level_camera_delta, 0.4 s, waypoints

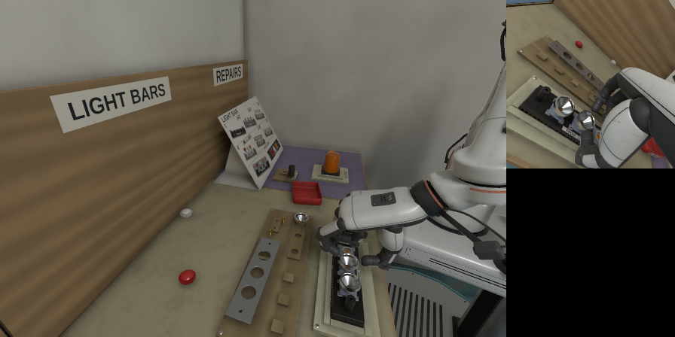R 207 414 378, -7 99 13, -94 -11 32, 25, tips 24 34 154, 24 98 157, 9 62 99, -14 58 88, -30 55 79. Base. Camera 471, 0 45 89, 100 0 0

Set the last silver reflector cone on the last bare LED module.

R497484509499500499501t500500501i500500500m500499506r500500504l501501505 B500500500
